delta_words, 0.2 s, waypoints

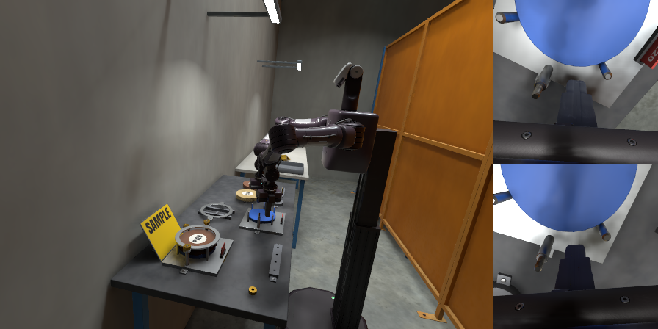R 104 539 1288, -1 100 0, -98 -1 -21, 0. L 140 538 1117, 0 100 0, 98 0 21, 0. Base. Camera 624, 2 25 97, 100 -7 0

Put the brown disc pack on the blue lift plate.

R up 30 away 1 tipaway 0 L up 31 tipaway 0 B500500500
